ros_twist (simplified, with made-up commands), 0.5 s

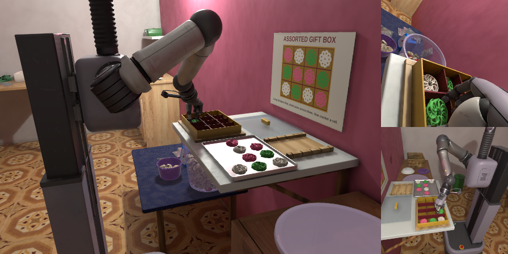R 344 197 34, 0 0 -100, 66 75 0, 27, tips 12 12 105, 12 66 105, 5 36 58, -8 35 51. Base. Camera 102 -879 382, 20 93 -32, 97 -22 -4

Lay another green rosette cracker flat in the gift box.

twist: {linear: {x: 0.001, y: -0.001, z: 0.032}, angular: {x: 0.00, y: 0.00, z: 0.00}}
gripper: {position: 0.029}
thumb: {thumb_x: 0.000, thumb_y: -0.002, thumb_z: 0.000}
index: {index_x: 0.000, index_y: 0.002, index_z: 0.000}
middle: {middle_x: 0.000, middle_y: 0.000, middle_z: 0.000}
ring: {ring_x: 0.000, ring_y: 0.000, ring_z: 0.000}
cmd_vel: {linear: {x: 0.000, y: 0.000}, angular: {z: 0.000}}
